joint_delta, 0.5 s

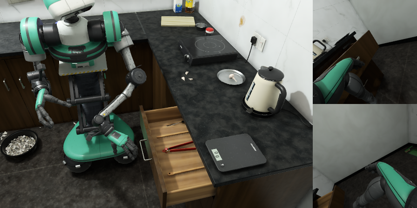R joints 22 4 -12 129 8 -73 74, 556 -76 363, 48 73 -48, 83 -55 -2, 96, tips 15 -12 123, 21 106 124, 4 106 125, -13 107 122, -28 104 102. L joints 49 19 -66 76 -11 -90 106, 590 164 54, 24 19 -95, -61 -73 -30, 96, tips 15 12 123, 21 -106 124, 4 -106 125, -13 -107 122, -28 -104 102. Torso joints 205. Camera 1357 150 1052, -74 17 -66, 23 97 0

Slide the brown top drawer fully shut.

L496516505501496510502500t500500500
